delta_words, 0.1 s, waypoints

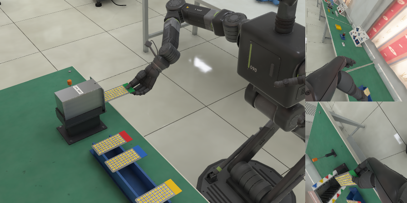R -100 853 1194, -73 10 -68, -18 93 32, 0, tips 16 43 124, 22 55 125, 4 51 125, -13 48 121, -28 50 109. L 351 550 708, -90 39 -17, -30 -28 91, 96, tips 15 12 123, 21 -106 124, 4 -106 125, -13 -107 122, -28 -104 102. Base. Camera 963, 0 61 79, 100 0 0

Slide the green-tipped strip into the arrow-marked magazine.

R left 3 near 2 tipnear 2 tipright 2t495529485i498480490m501491495r501497499l500500500 L right 0 B500500500
